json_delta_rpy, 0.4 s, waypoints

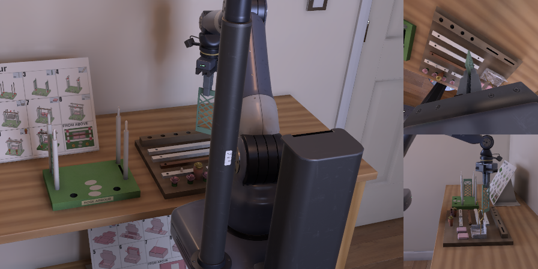R 612 -93 224, -1 -1 -100, 73 -68 0, 5. Base. Camera -956 584 1021, 80 -34 -49, -35 -93 8

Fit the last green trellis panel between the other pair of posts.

{"arm": {"position": {"x": -43.8, "y": 118.1, "z": -22.7}, "rotation": {"roll": 0.6, "pitch": 0.1, "yaw": -25.0}, "grip": 0.00}, "base": {"forward": 0.2, "left": -0.1, "turn_left": 0.0}}
